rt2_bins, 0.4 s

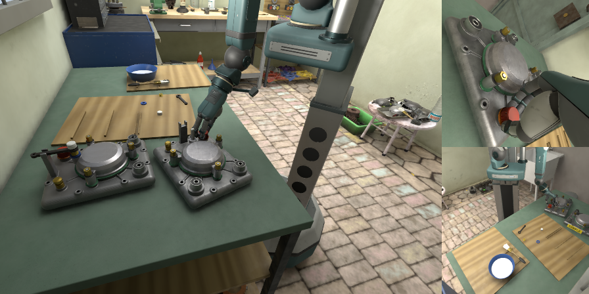R 198 435 858, 24 0 -97, 0 100 0, 21, tips 14 28 124, 22 64 125, 5 65 125. Base. Camera -133 946 1251, 38 -71 -59, -86 -50 6

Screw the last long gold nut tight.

0 128 128 128 127 136 117 241 128 128 128 128 128 128 128 128 128 128 128 128
